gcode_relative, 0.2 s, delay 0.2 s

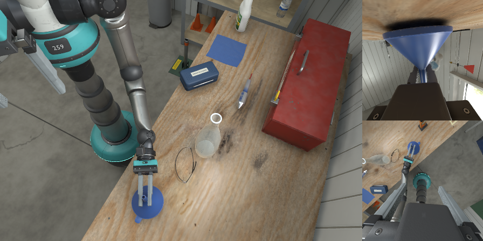R 400 20 557, 0 0 -100, 0 -100 0, 80. L 555 116 90, 96 -26 -1, 26 96 1, 18. Camera 667 184 871, -41 16 -90, 31 95 2

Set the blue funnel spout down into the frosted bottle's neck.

T2 G91 G1 X-2.5 Y4.9 Z30.1 A-0.2 B-0.4 C0.1 S0.2
